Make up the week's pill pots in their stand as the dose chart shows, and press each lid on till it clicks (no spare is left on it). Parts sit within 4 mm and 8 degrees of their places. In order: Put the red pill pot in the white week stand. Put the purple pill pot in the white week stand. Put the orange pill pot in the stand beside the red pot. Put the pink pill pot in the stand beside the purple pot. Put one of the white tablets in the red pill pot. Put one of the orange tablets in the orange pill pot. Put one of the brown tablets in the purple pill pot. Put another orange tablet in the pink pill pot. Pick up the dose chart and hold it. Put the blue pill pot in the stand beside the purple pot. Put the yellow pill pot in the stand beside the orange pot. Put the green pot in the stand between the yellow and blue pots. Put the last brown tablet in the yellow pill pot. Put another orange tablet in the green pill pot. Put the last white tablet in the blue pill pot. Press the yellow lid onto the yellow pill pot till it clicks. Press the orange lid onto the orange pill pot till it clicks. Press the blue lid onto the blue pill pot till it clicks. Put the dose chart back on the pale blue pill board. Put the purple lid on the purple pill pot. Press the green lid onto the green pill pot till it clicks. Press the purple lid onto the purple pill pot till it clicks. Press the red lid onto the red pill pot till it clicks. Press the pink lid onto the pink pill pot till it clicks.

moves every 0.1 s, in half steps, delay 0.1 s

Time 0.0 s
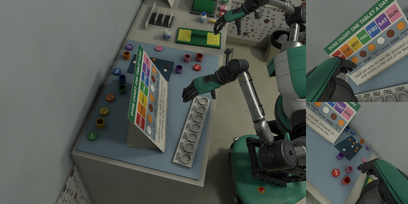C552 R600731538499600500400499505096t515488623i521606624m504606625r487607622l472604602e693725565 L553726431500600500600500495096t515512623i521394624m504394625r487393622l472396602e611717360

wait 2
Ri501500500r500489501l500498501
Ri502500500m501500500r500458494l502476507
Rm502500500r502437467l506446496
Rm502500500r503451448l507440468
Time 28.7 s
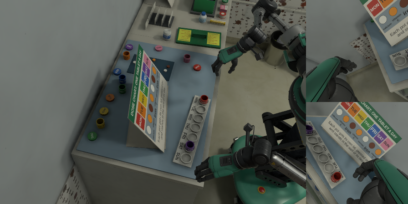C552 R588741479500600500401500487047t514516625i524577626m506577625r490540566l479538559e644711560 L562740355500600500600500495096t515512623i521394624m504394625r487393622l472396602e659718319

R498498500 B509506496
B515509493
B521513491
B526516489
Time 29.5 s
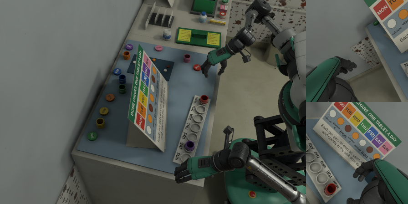C552 R575740476500600500400500492047t514516625i524577626m506577625r490540566l479538559e634711554 L544740354500600500600500491096t515512623i521394624m504394625r487393622l472396602e637718312

B541526482
B542526482
B543526482
B542526482
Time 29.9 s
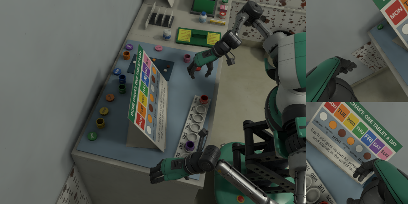C552 R557740473500600500400500497047t514516625i524577626m506577625r490540566l479538559e622711547 L519740352500600500599500485096t515512623i521394624m504394625r487393622l472396602e612718306

B540526483
B538524484
B536522485
B532520486
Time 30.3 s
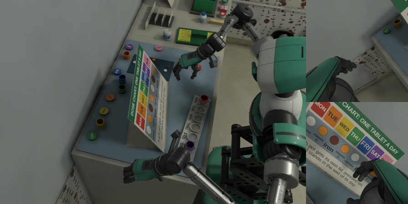C552 R541740470500600500400500502047t514516625i524577626m506577625r490540566l479538559e609711542 L497740351500600500598500480096t515512623i521394624m504394625r487393622l472396602e588718301

B528517488
B523514490
R504498501 B518512492
B513509494
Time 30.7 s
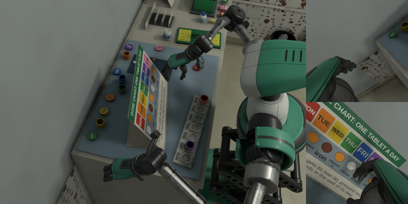C552 R529740469500600500400500506047t514516625i524577626m506577625r490540566l479538559e600711538 L481741352500600500597500477096t515512623i521394624m504394625r487393622l472396602e570718298

B507505497
hold
hold
hold
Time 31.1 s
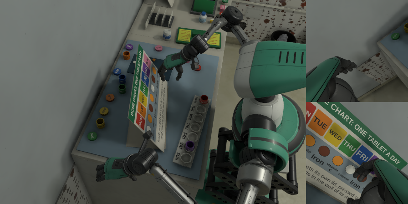C552 R526741469500600500400500507047t514516625i524577626m506577625r490540566l479538559e598711537 L476741352500600500597500476096t515512623i521394624m504394625r487393622l472396602e565718297

hold
hold
R505500532498504501500t501498500i499502500m500502500
R512498568498510501500
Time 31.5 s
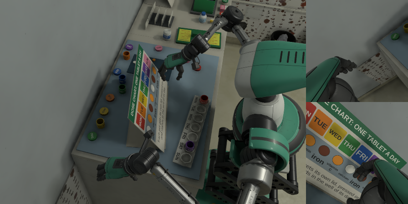C552 R526740469500600500400500507047t514516625i524577626m506577625r490540566l479538559e598711537 L477740352500600500597500476096t515512623i521394624m504394625r487393622l472396602e565718297

R518498596496516499500
R519498606496520499500t500499500
R519500610494522502500
R519500610494524502500
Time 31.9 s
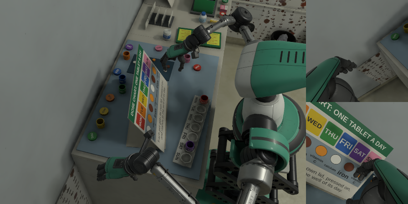C552 R530740486500600497402500517050t515514625i523579626m506579625r490540566l479538559e613715542 L477740352500600500597500476096t515512623i521394624m504394625r487393622l472396602e565718297

R519498610494528502500
R520498612494530502500
R520500612494530502500
R515500612492532503500
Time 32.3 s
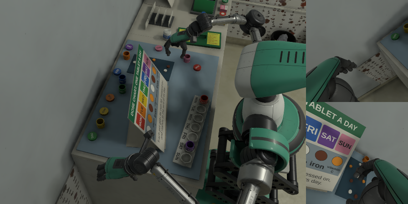C552 R534740510497600492407500536050t515514625i523579626m506579625r490540566l479538559e630720543 L477740352500600500597500476096t515512623i521394624m504394625r487393622l472396602e565718297

R501506608492532503500
R483512604493534505500
R452524584495534504500
R425534562496534506500
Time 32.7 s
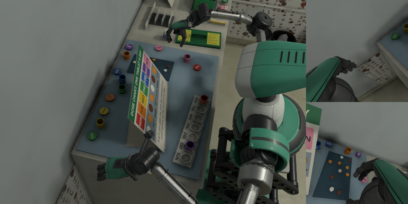C552 R534742533492599488418500557050t515514625i523579626m506579625r490540566l479538559e637722542 L477740352500600500597500476096t515512623i521394624m504394625r487393622l472396602e565718297

R407540536496534506500e422492507
R399540520495534508500e413488502
R396538512496532508500
R395540511496532508500
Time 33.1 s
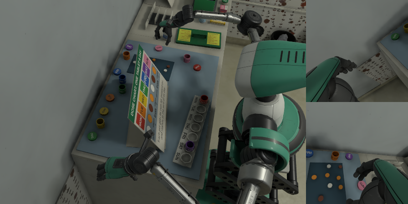C552 R519748542486598486432501573050t515514625i523579626m506579625r490540566l479538559e623720543 L477740352500600500597500476096t515512623i521394624m504394625r487393622l472396602e565718297

R393540511496530508500
R393540511499530509500
R395542511499528509500
R399544509499524509500
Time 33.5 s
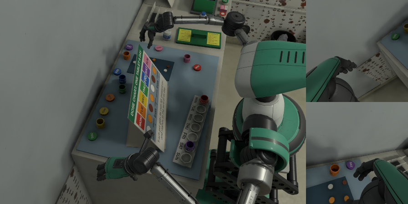C552 R494758546478597487452501588051t515514625i523579626m506579625r490540566l479538559e602721539 L477740352500600500597500476096t515512623i521394624m504394625r487393622l472396602e565718297

R406544511500520506500e410510452
R417544511500518506500e415510448
R438542512500514506500
R459540511501510504500
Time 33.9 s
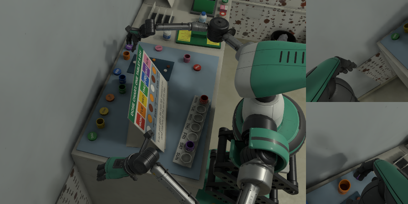C552 R474767550472595489466501594051t515514625i523579626m506579625r490540566l479538559e582723530 L477740352500600500597500476096t515512623i521394624m504394625r487393622l472396602e565718297

R479526508
hold
R499500498501500502500
hold
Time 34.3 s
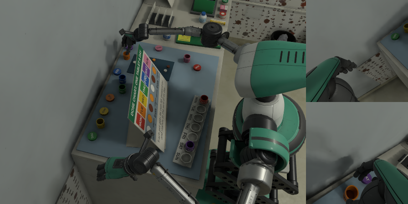C552 R469773552471595491470500596051t515514625i523579626m506579625r490540566l479538559e577726525 L477740352500600500597500476096t515512623i521394624m504394625r487393622l472396602e565718297

R499502498
R502522499
R504544499
R503550501
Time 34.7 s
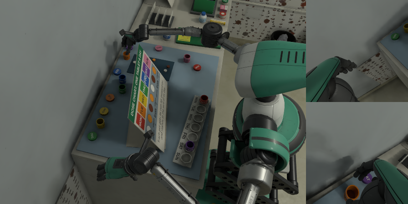C552 R469774551470595491470500595051t515514625i523579626m506579625r490540566l479538559e577726525 L477740352500600500597500476096t515512623i521394624m504394625r487393622l472396602e565718297

R500538500499500503500t500503500i500497500m500497500
R500522500t500509500i500491500m500492500
R502510499t500502500i500499500m500499500
Rt500509499i500496499m500496499r500500499l500501499
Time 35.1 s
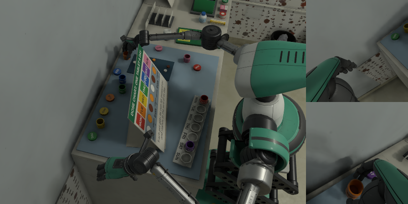C552 R469783551469595490470500596044t515517625i523575626m506576625r490540566l479538559e577730525 L477740352500600500597500476096t515512623i521394624m504394625r487393622l472396602e565718297

Rt500503500i500495500m500496500r500500501l500501500
Rt500504500i500495500r500500501
Rt500499500i500496500m500496500
Rt500507498i500498499m500498499r500500499
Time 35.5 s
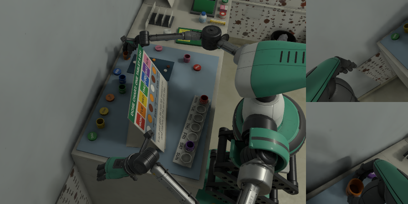C552 R469783551469595490470500596034t515522625i523571626m506572625r490540566l479539559e577730525 L477740352500600500597500476096t515512623i521394624m504394625r487393622l472396602e565718297

Rt501515496i500495498m500496498r500500497l500500498
Rt502521494i499493498m500493497
Rt502519495i499492498m500492497r500500497l501500497
Ri499491498m500491497r500500497
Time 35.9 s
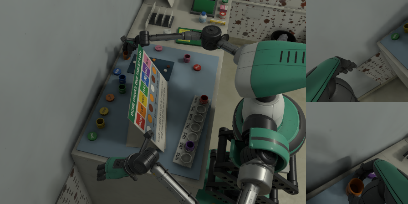C552 R469783551469595490470500596031t515525624i524570625m506571625r490540565l478539558e577730525 L477740352500600500597500476096t515512623i521394624m504394625r487393622l472396602e565718297

Rt501517496r500500497l501501498
R500496500r500500497l500501498
R500476500500496500500r500500497l500500498
R500450500500492500500l500500498
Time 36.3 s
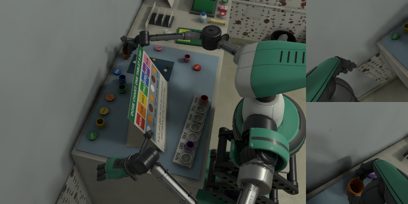C552 R469783551469595490470500596031t515525624i524570625m506571625r490540561l479540555e577730525 L477740352500600500597500476096t515512623i521394624m504394625r487393622l472396602e565718297

R500422500500482500500r500501497l500501498e511466513
R498404501500470500500e514460514
R499398503500464500500
R500402500500462500500r500501499l500501499
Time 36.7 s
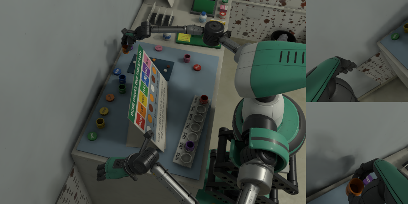C552 R469769551471595487459500591031t515525624i524570625m506571625r490541557l478541552e579724528 L477740352500600500597500476096t515512623i521394624m504394625r487393622l472396602e565718297

R504410499500462500500
R510416492500460500500
R520428480500460500500r499501499
R532440471500460500500
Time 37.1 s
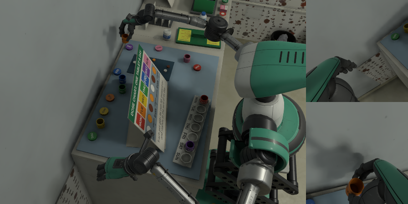C552 R470749550476595479435500576031t515525624i524570625m506571625r490542557l478542551e581719529 L477740352500600500597500476096t515512623i521394624m504394625r487393622l472396602e565718297

R540458464500460500500
R544472458497462499500e542498523
R547486455497462499500e541500524
R549494452499460498500e542504521
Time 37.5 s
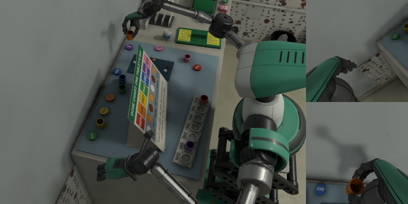C552 R477740544482595475418499557031t515525624i524570625m506571625r490542556l478542551e589718533 L477740352500600500597500476096t515512623i521394624m504394625r487393622l472396602e565718297

R547502455499460498500
R546500456497460499500
R546502456497460499500
R544502456500460500500
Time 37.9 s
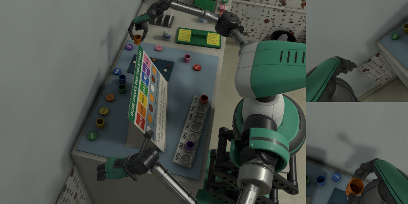C552 R488739533491595470404500528031t515525624i524570625m506571625r489542556l478542551e597719537 L477740352500600500597500476096t515512623i521394624m504394625r487393622l472396602e565718297

R544502456499460498500
R544502456497460499500
R543500459497462499500
R543502459499462498500
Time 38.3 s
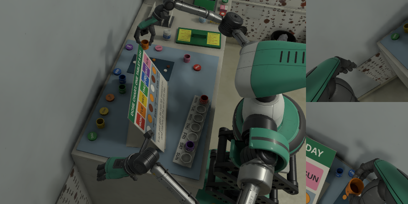C552 R498739524500595469400500500031t515525624i524570625m506571625r489542556l478542551e601721539 L477740352500600500597500476096t515512623i521394624m504394625r487393622l472396602e565718297

R542500457499460498500
R542502457499460498500
R543502459497460499500e505498502
R539500462499464498500
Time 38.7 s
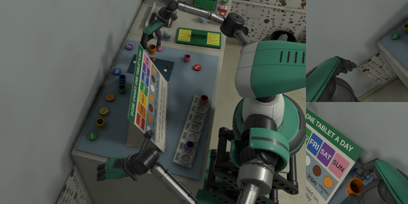C552 R507739515509595470404500472031t515525624i524570625m506571625r489542556l478542551e604722540 L477740352500600500597500476096t515512623i521394624m504394625r487393622l472396602e565718297

R525500476499478498500
R509500490
hold
hold
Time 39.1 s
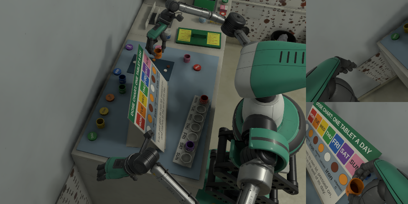C552 R512739510514595472410500456031t515525624i524570625m506571625r489542556l478542551e605722540 L477740352500600500597500476096t515512623i521394624m504394625r487393622l472396602e565718297

R517500483498484501500
R534500466498466501500
R541500460500460500500
R540498458499460498500t502517495i498490498r500501500
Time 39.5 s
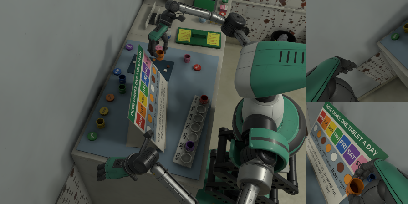C552 R515739507516595473414500449031t515525624i524570625m506571625r489542556l478542551e605722540 L477740352500600500597500476096t515512623i521394624m504394625r487393622l472396602e565718297

R542500457499462498500
R544500456498462501500
R544498456498460501500
R542498457499460498500
